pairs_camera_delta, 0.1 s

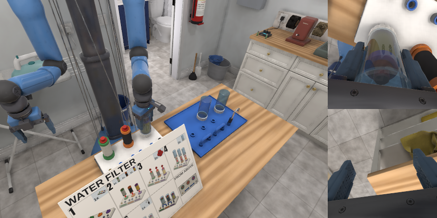R -513 104 710, -2 72 70, 88 -32 35, 94. L -88 63 808, -2 71 70, -61 55 -57, 57. Base. Camera 727, 2 -72 -70

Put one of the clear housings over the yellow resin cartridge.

R: position x=+0 y=+1 z=+0 | L: position x=-2 y=+2 z=+1 rotation rx=-0.4 ry=+17.9 rz=+17.4 grip=-5 | base forward=+0 left=+0 turn_left=+0.0
